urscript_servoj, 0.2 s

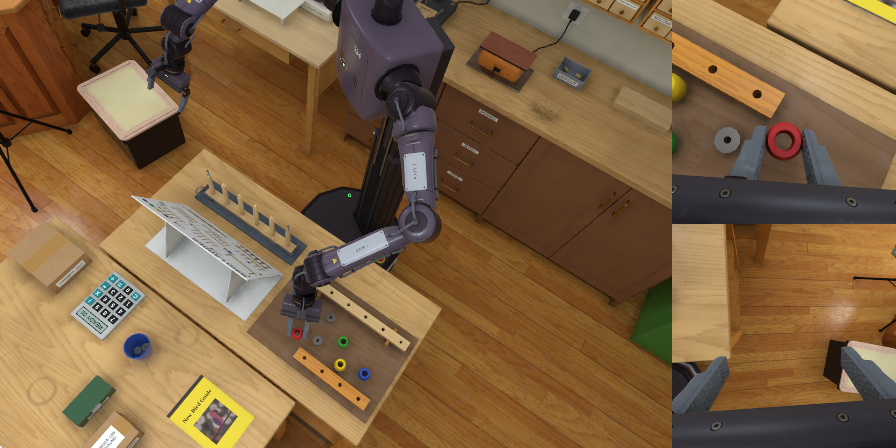R joints 96 45 -108 81 -62 -7 -92, 634 -281 1112, 34 -3 -94, 57 -79 24, 110. L joints 37 68 -68 79 -39 -39 -38, 486 542 925, 29 44 -85, 84 -55 0, 34. Torso joints 923. Base. Camera 641 887 2326, -25 -40 -88, -92 38 9
servoj([1.6834, 0.7791, -1.8896, 1.4101, -1.0846, -0.1185, -1.6007]) # right
rq_move(0) # right
servoj([0.6454, 1.1812, -1.1866, 1.3813, -0.6802, -0.6830, -0.6567]) # left
rq_move(176) # left
set_torso([0.923])
set_base([0.000, 0.000, 0.0000])

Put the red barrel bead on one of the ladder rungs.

servoj([1.6833, 0.7791, -1.8896, 1.4093, -1.0845, -0.1181, -1.6012]) # right
servoj([0.6435, 1.2596, -1.1550, 1.5770, -0.7914, -0.7146, -0.5811]) # left
rq_move(254) # left
